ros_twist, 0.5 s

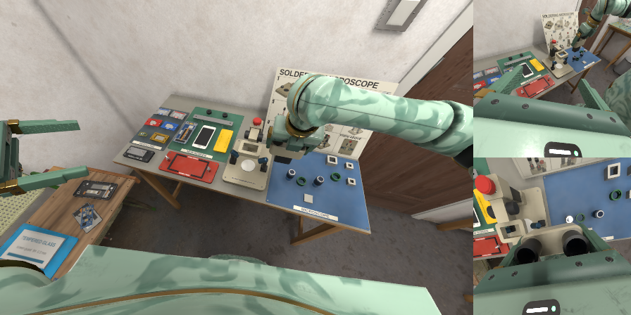R 455 -111 960, 26 -4 -96, -14 -99 0, 98. L 301 330 1097, 60 -70 -38, -78 -62 -10, 110. Base. Camera 150 8 1330, 56 6 -82, 11 -99 0

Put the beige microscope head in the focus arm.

right_twist: {linear: {x: 0.068, y: 0.187, z: 0.044}, angular: {x: 0.00, y: -0.01, z: -0.06}}
right_gripper: {position: 0.088}
left_twist: {linear: {x: 0.000, y: 0.000, z: 0.000}, angular: {x: 0.00, y: 0.00, z: 0.00}}
left_gripper: {position: 0.110}
cmd_vel: {linear: {x: 0.000, y: 0.000}, angular: {z: 0.000}}
